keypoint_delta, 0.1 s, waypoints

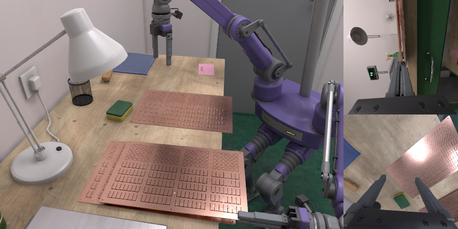R -36 423 1017, 0 100 0, 58 0 -82, 80. L 169 568 413, -99 0 17, 0 100 0, 2. Camera 588, 0 56 83, 100 0 0

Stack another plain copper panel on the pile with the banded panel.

R500500500 L500511498500525500500477500
